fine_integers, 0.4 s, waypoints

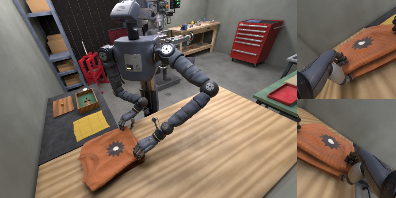R 359 -17 859, 35 -16 -92, 68 -63 37, 45, tips 15 17 124, 21 77 126, 4 77 125, -12 76 122, -27 79 109. L 508 145 860, 19 -34 -92, -69 63 -37, 44, tips 15 -17 124, 21 -77 125, 4 -76 125, -12 -77 122, -28 -79 110. Base. Camera 899 396 1576, -75 -30 -59, -31 95 -10
35905,-1689,85881,25713,11602,3642,4516,1539,1657,12421,2069,7674,12553,413,7671,12505,-1240,7633,12176,-2731,7902,10911,50781,14504,86013,-11928,27910,-6066,4398,1484,-1739,12429,2074,-7653,12521,434,-7622,12512,-1229,-7686,12157,-2796,-7850,10966,0,0,0

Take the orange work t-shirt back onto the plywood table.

35139,-959,85959,25714,11600,3643,4491,1521,1669,12424,2055,7648,12481,417,7657,12508,-1287,7716,12104,-2702,7891,10897,50014,15299,86045,-11929,27909,-6066,4351,1464,-1681,12440,2079,-7592,12515,445,-7637,12518,-1225,-7694,12153,-2792,-7870,10964,2,0,-4
